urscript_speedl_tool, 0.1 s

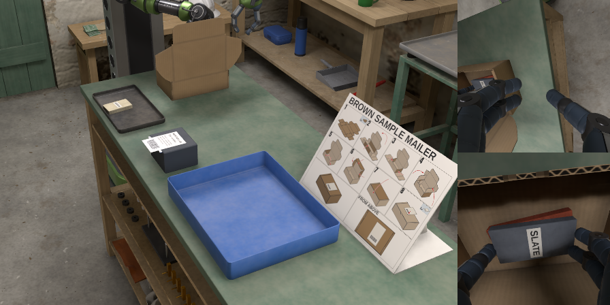R -139 989 2065, 11 99 -13, 89 -4 45, 92, tips 0 -55 146, 12 58 147, -12 50 146. L 55 864 2238, -27 94 -22, 94 30 14, 30, tips 0 24 146, 12 -23 146, -12 -23 147. Base. Camera 1878, 0 54 84, 100 0 0

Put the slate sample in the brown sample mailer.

speedl(in_tool([0.000, 0.000, 0.000, 0.00, 0.00, 0.00]), a=5) # right
rq_move(59) # right
set_thumb([0.000, -0.022, 0.001]) # right
set_index([0.000, 0.014, 0.000]) # right
set_middle([0.000, 0.015, 0.002]) # right
speedl(in_tool([0.000, 0.000, 0.000, 0.00, 0.00, 0.00]), a=5) # left
rq_move(194) # left
set_thumb([0.000, 0.000, 0.000]) # left
set_index([0.000, 0.000, 0.000]) # left
set_middle([0.000, 0.000, 0.000]) # left
set_base([0.000, 0.000, 0.00])
